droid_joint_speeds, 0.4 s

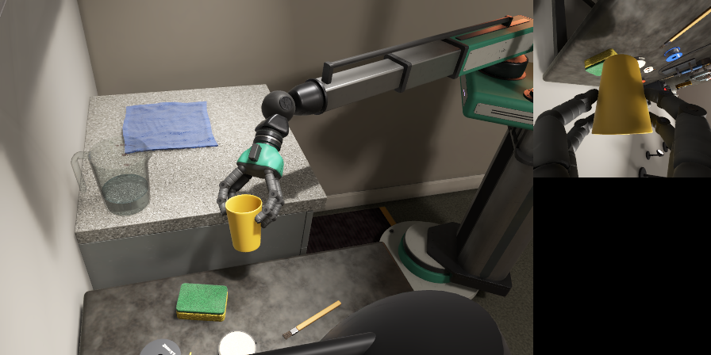R joints -52 195 238 44 -49 -134, 610 925 959, -1 84 -55, -98 10 18, 55, tips 19 -36 147, 18 35 146, -18 37 146, -18 -38 146. Torso joints 763. Camera 416 1502 1559, 20 -75 -63, -95 -30 6

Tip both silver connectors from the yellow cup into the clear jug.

[0.25, 0.068, 0.065, 0.77, -0.23, -0.26, 0.68, 0.000, 0.000, 0.000, 0.000, 0.000, 0.000, 0.000, 0.000, 0.000, 0.000, 0.000, 0.000, 0.000]
